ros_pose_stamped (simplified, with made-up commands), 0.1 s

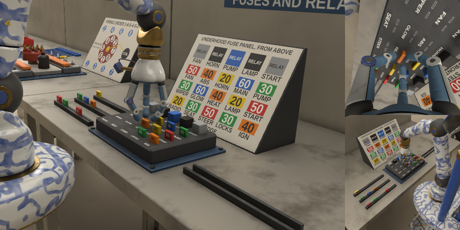R 416 -34 958, -6 -1 -100, 100 -2 -6, 29, tips 0 -24 146, 18 11 146, -19 12 146. Base. Camera -113 -846 1258, 58 76 -29, 80 -60 3
pose: {position: {x: 0.4164, y: -0.0337, z: 0.9584}, orientation: {x: -0.713, y: -0.701, z: 0.025, w: 0.016}}
gripper: {position: 0.0287}
thumb: {thumb_x: 0.0000, thumb_y: -0.0240, thumb_z: 0.1463}
index: {index_x: 0.0179, index_y: 0.0113, index_z: 0.1457}
middle: {middle_x: -0.0185, middle_y: 0.0115, middle_z: 0.1460}
base: {forward: 0.0000, left: 0.0000, turn_left: 0.000}

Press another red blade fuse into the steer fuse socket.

pose: {position: {x: 0.4100, y: -0.0033, z: 0.9782}, orientation: {x: -0.712, y: -0.701, z: 0.026, w: 0.016}}
gripper: {position: 0.0305}
thumb: {thumb_x: 0.0000, thumb_y: -0.0239, thumb_z: 0.1464}
index: {index_x: 0.0196, index_y: 0.0119, index_z: 0.1465}
middle: {middle_x: -0.0200, middle_y: 0.0118, middle_z: 0.1463}
